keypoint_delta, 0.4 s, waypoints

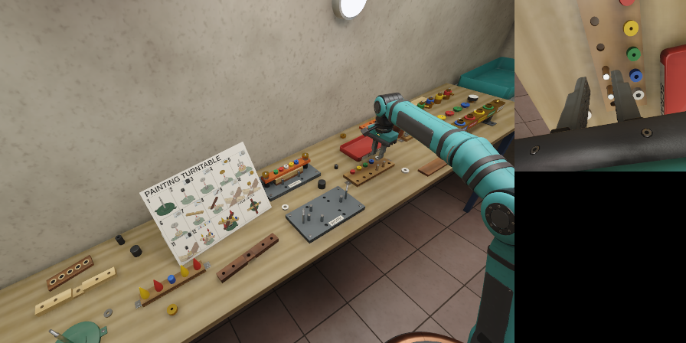R 436 719 921, -1 100 0, -51 0 86, 26. Base. Camera 840, -7 64 77, 99 11 0

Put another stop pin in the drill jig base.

R521542516501499501501499501
